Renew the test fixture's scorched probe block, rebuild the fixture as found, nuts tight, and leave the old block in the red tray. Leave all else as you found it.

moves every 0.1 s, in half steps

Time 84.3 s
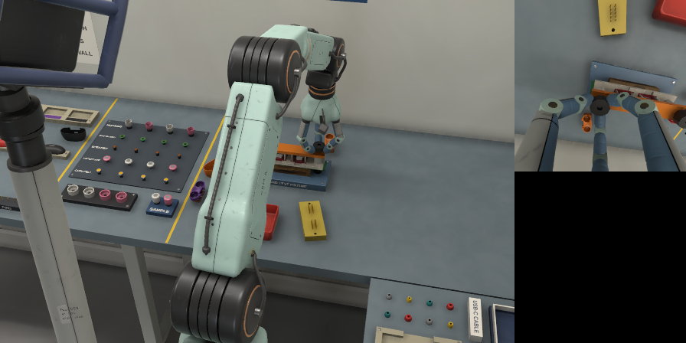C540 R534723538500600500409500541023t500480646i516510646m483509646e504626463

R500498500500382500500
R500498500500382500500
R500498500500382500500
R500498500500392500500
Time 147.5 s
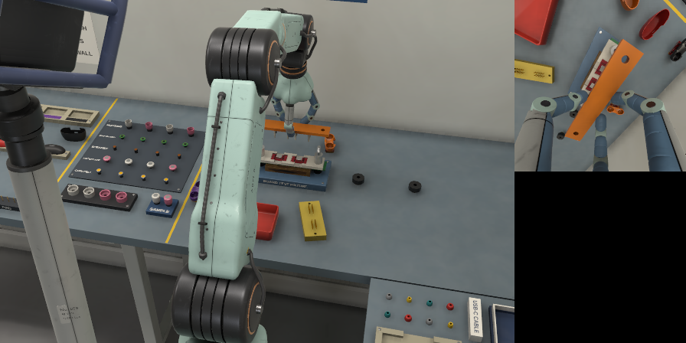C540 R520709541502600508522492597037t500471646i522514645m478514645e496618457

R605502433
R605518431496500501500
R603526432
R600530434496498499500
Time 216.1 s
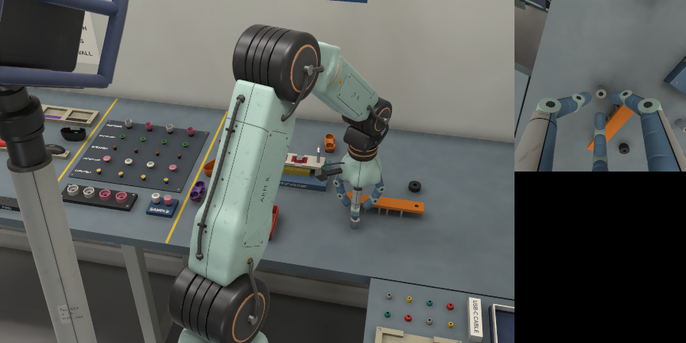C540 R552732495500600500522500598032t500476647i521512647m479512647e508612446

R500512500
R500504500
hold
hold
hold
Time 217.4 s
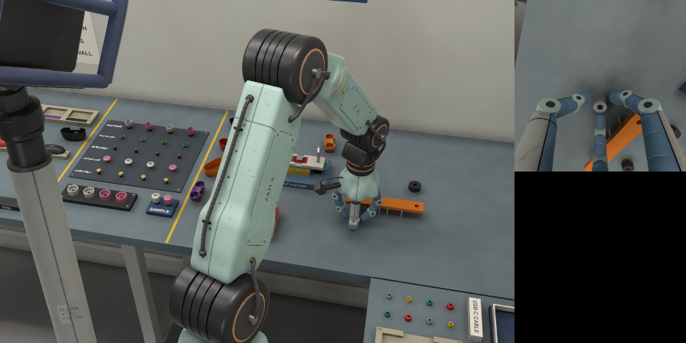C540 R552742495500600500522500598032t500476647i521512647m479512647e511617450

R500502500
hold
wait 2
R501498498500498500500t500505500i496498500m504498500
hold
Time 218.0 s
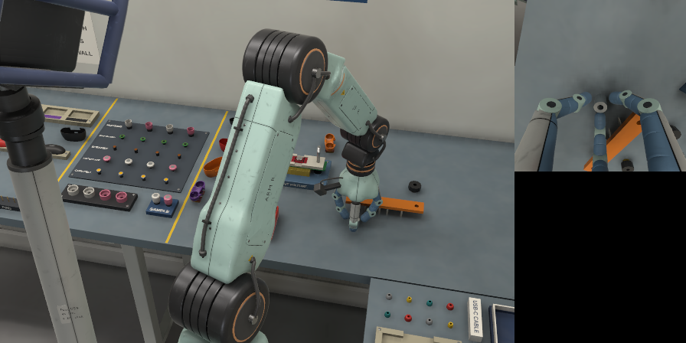C540 R552742495500600500521500598028t500478647i520511647m480511647e511617450

R500500500t500505500i496498500m504498500
Rt500505500i496497500m504498500
Rt500505500i496497500m504498500
Rt500505500i496497500m504498500
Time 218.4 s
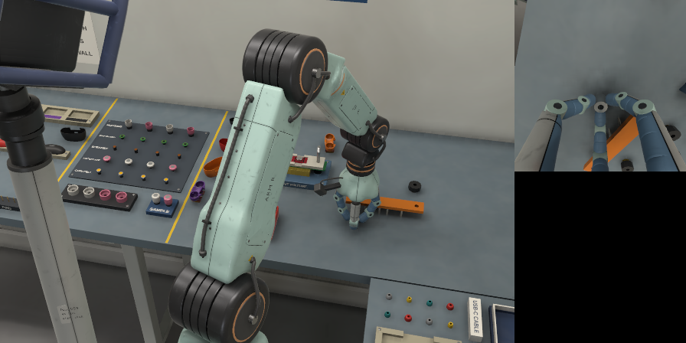C540 R552742495500600500521500598017t500484647i515508647m485509647e511617450

Rt500505500i495498500m505497500
Rt500501499i498499499m502499499
Rt500504497i494497496m506496496
Rt500505497i493496495m508495495
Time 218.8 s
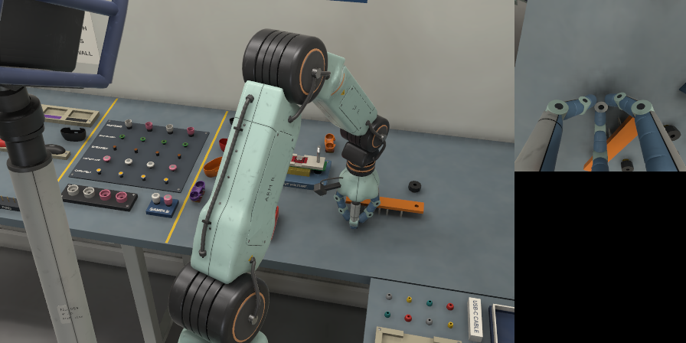C540 R552742495500600500521500598015t500485646i514508646m486508647e511617450

R500498500i493496496m507496496
R500486500i494497497
R500470500
R500440500
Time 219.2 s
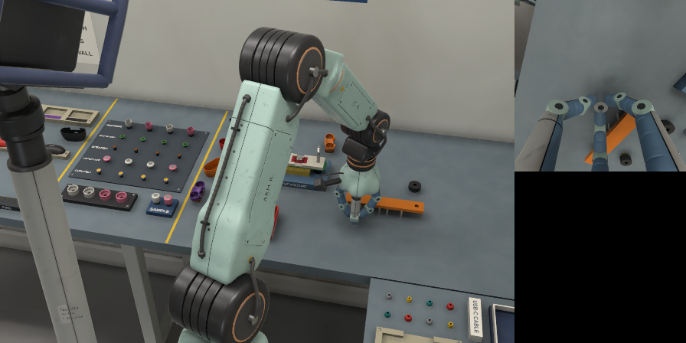C540 R552737495500600500521500598015t500486646i514508646m486508646e510615449

R497414503
R481408518
R462416535
R444438555
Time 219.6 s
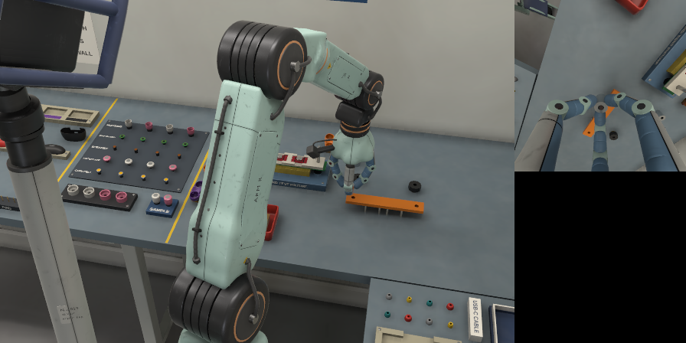C540 R546718500501600500521500598015t500486646i514508646m486508646e503609442

R433460567
R425474573
R425482573
R422488575
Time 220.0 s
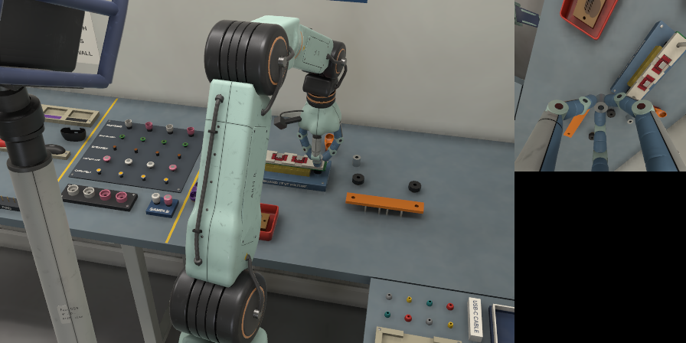C540 R529712516501600500521500598015t500486646i514508646m486508646e497610445

R422494575
R422498576
R422500576
R422502575
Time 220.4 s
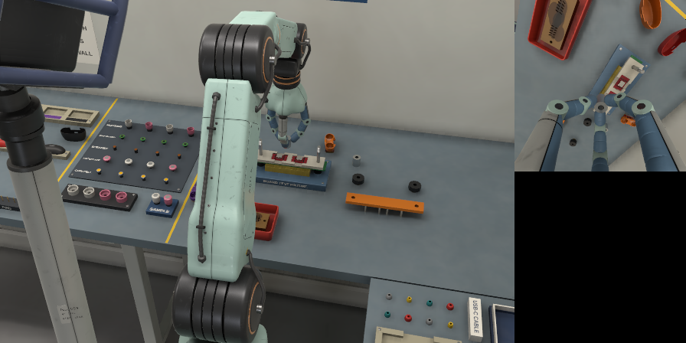C540 R511712533501600499521500598015t500486646i514508646m486508646e493615454

R423506573
R436510562
R450512549
R475516524
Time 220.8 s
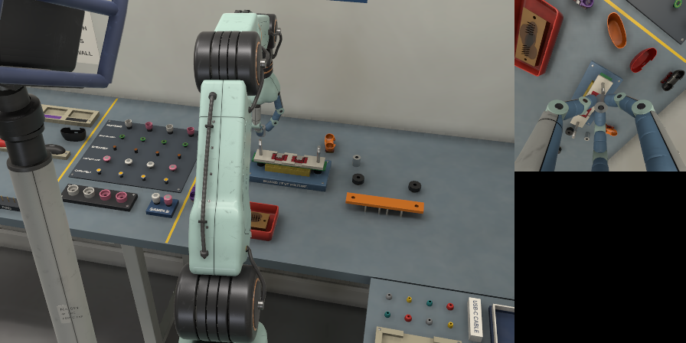C540 R498714545500600499521500598015t500486646i514508646m486508646e489623463

R494520509
R500514500
hold
hold
R502500501
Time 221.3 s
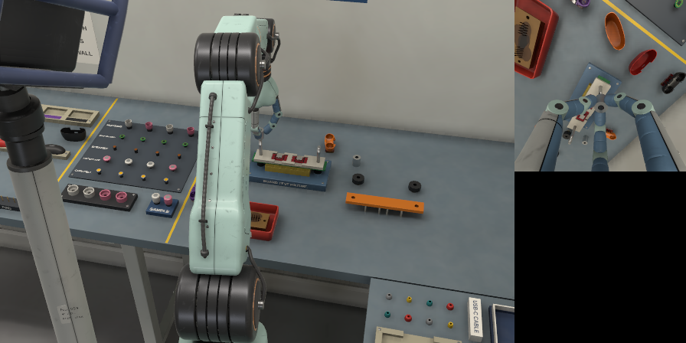C540 R498716545500600500521500598015t500486646i514508646m486508646e489624464

hold
hold
R500502500
R501504498
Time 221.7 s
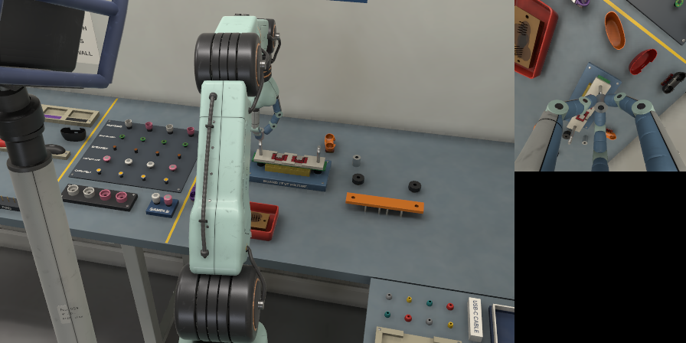C540 R498717545500600500521500598015t500486646i514508646m486508646e489624464

R501508498
R500510500
R500512500
R500512500
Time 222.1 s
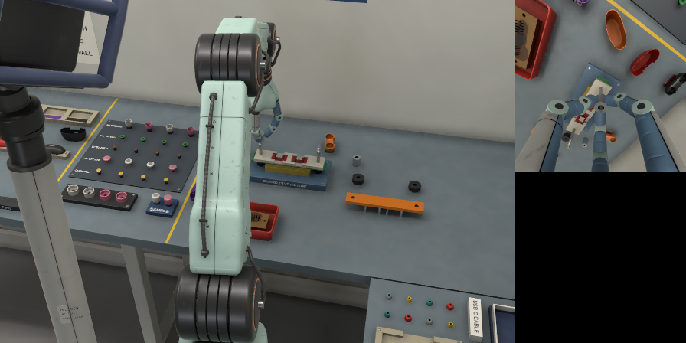C540 R498719545500600500521500598015t500486646i514508646m486508646e489624465

R500510500
R500506500
hold
hold
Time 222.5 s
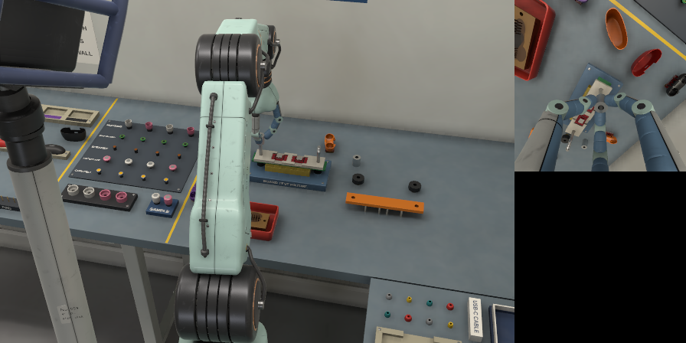C540 R498720545500600500521500598015t500486646i514508646m486508646e489625465

R500508500
R500516500
R498530499i495497498
R499540498
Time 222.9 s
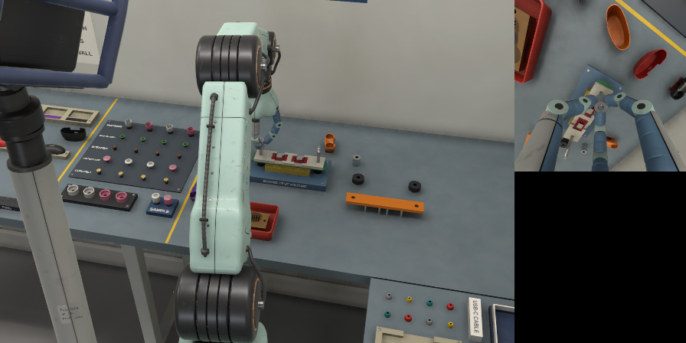C540 R498725545500600500521500598015t500486646i514508646m486508646e489626466

R500536500
R500522500
R500512500
hold
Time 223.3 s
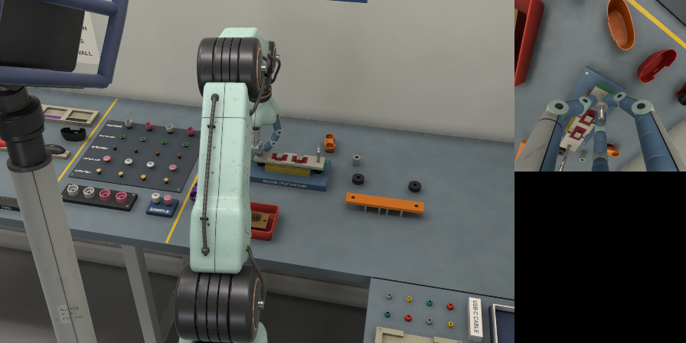C540 R498729545500600500521500598015t500486646i514508646m486508646e489628468

R500502500
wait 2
Rt500504498i495498498m505497498
R500500500t500501499i498499499m502499499
Rt500499500i501501500m499501500
Rt500497500i503502500m497502500
Rt500495500i505503500m496502500
Rt500491500i507504500m493504500
Ri504503500m495502500
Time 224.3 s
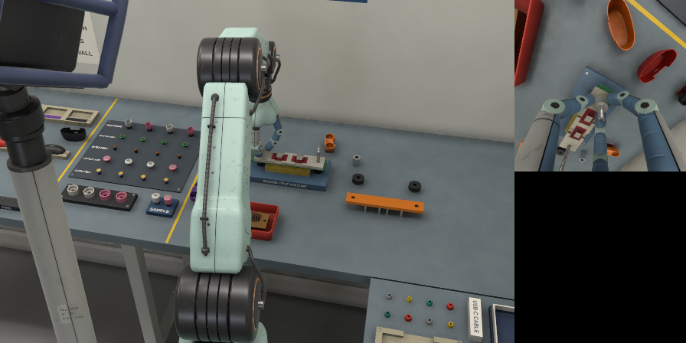C540 R498729545500600500521500598025t500480646i519510646m482511646e489628468

hold
R500490500
R500476500
R500454500
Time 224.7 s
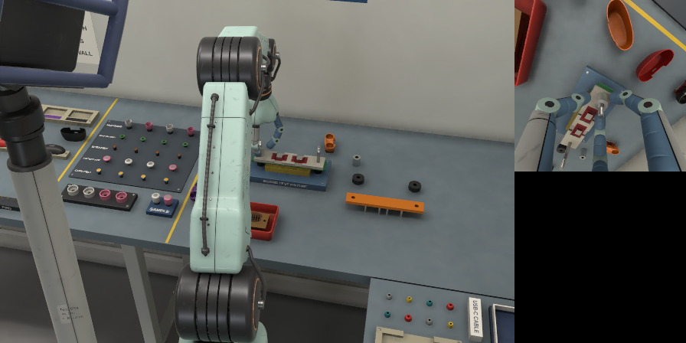C540 R498727545500600500521500598032t500475646i521512646m479512646e489627467

R500434500
R524430502500504500500
R563436504500510500500
R594458506500518500500
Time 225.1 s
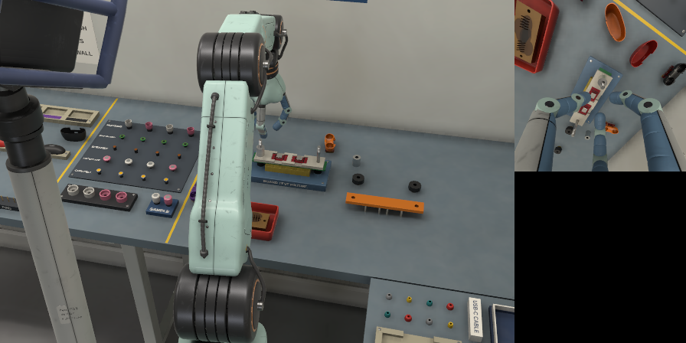C540 R505713545500600500524500597032t500475646i521512646m479512646e491624464

R610482508500524500500
R613500509498526499500
R613512509498526499500
R611522509500526500500
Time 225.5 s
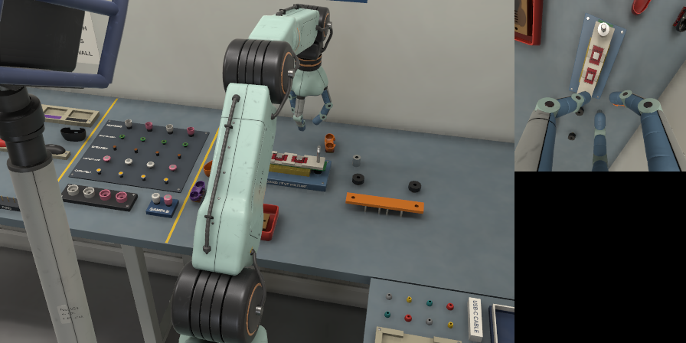C540 R529711547500600499542501591032t500475646i521512646m479512646e502630467

R612530507501528498500
R606544507501528498500
R597556507501526498500
R575566505502524499500
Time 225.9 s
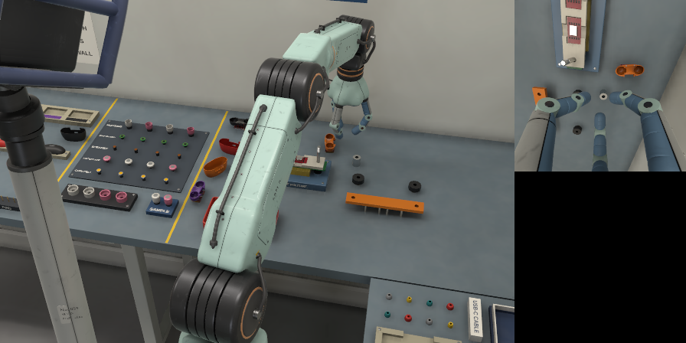C540 R553721549500600499560501580032t500475646i521512646m479512646e516643473

R545568504502518499500
R522554502501510498500
R508534502
R500518500
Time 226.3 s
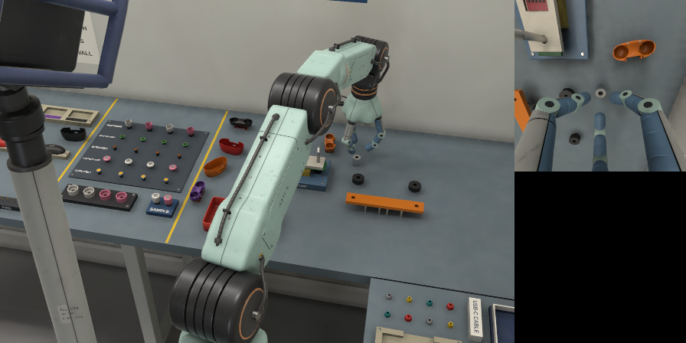C540 R559732550500600500567500574032t500475646i521512646m479512646e520651475

R498510499
hold
hold
hold
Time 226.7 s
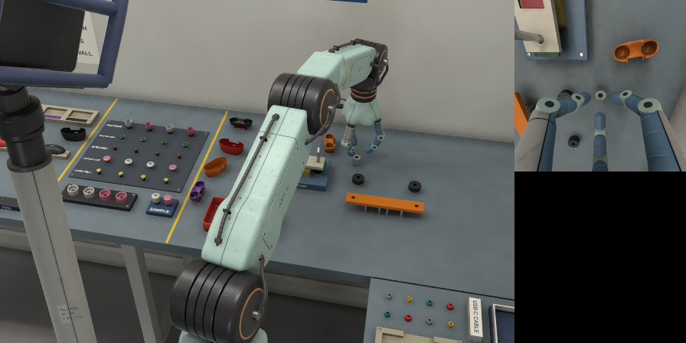C540 R559733550500600500567500574032t500475646i521512646m479512646e520651475

R500510500
R500520500
R499528502
R499532502
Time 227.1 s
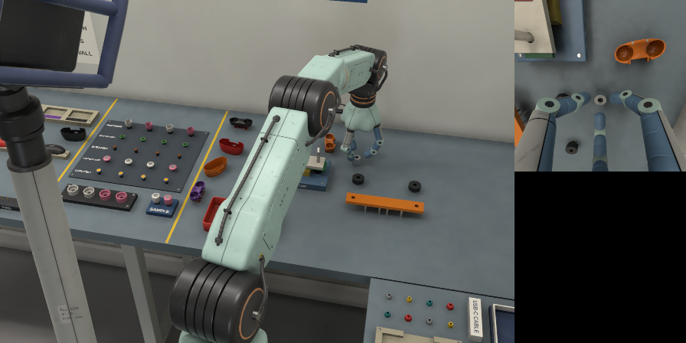C540 R559738550500600500567500574032t500475646i521512646m479512646e520653476

R500526500
R500520500
R500512500
hold
